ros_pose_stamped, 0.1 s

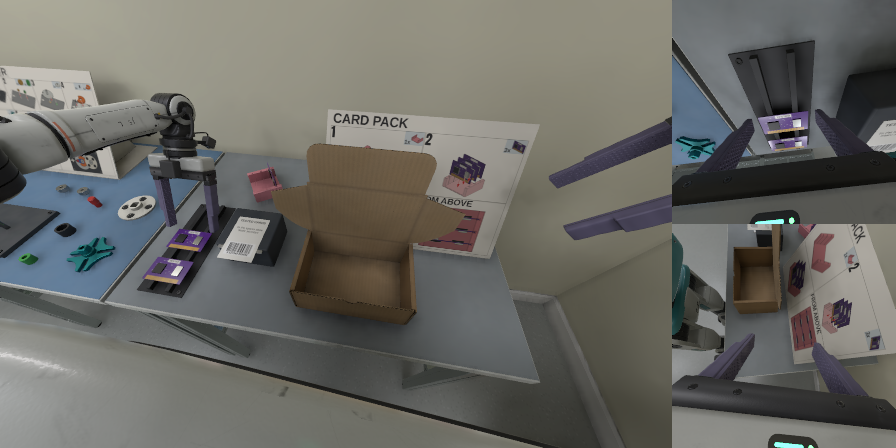R 438 -271 251, 9 52 -85, 98 -18 0, 100. L 419 442 44, -50 -2 -87, 5 -100 0, 106. Base. Camera 145 15 483, 62 13 -78, 20 -98 0
right_pose: {position: {x: 0.4379, y: -0.2706, z: 0.2510}, orientation: {x: -0.737, y: -0.617, z: -0.212, w: 0.178}}
right_gripper: {position: 0.0999}
left_pose: {position: {x: 0.4194, y: 0.4424, z: 0.0435}, orientation: {x: 0.966, y: 0.022, z: -0.258, w: 0.005}}
left_gripper: {position: 0.1060}
base: {forward: 0.0000, left: 0.0000, turn_left: 0.000}

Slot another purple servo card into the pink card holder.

right_pose: {position: {x: 0.4378, y: -0.2702, z: 0.2517}, orientation: {x: -0.737, y: -0.617, z: -0.212, w: 0.178}}
left_pose: {position: {x: 0.4095, y: 0.4429, z: 0.0274}, orientation: {x: 0.966, y: 0.022, z: -0.257, w: 0.007}}
base: {forward: 0.0001, left: 0.0001, turn_left: 0.000}
